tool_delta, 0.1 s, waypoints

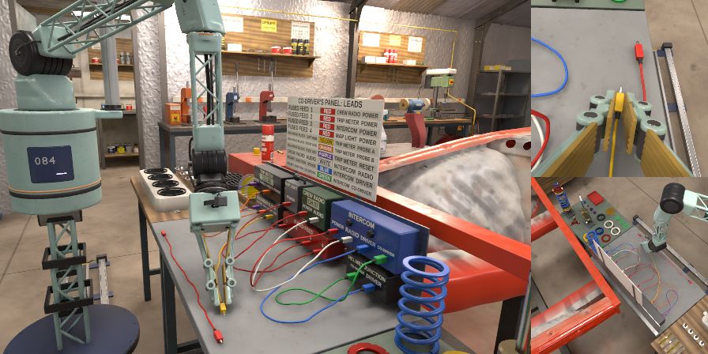R -93 454 761, 16 79 -60, -97 0 -26, 11. Camera 483, 0 23 97, 100 -1 0

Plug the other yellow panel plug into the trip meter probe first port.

R501500500500500500490
